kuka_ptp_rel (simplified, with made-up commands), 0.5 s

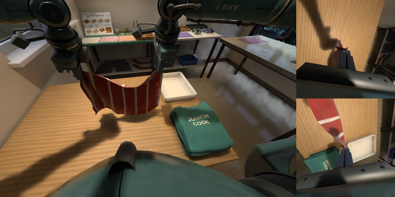R joints 119 35 -102 104 -80 84 -22, 472 -126 1095, 26 0 -97, 97 -1 26, 2. L joints 125 35 -109 106 99 -90 -26, 469 171 1098, 26 20 -94, 96 -4 26, 2. Torso joints 387. Base. Head -10 46. Camera 109 -14 1316, 68 -12 -72, -17 -99 0

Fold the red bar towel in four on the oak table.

R: PTP_REL {A1 1.29, A2 3.73, A3 0.90, A4 11.19, A5 0.12, A6 0.13, A7 7.51}
R: GRIP(0.6)
L: PTP_REL {A1 2.10, A2 0.64, A3 -0.86, A4 10.54, A5 -0.65, A6 -4.26, A7 8.22}
L: GRIP(0.9)
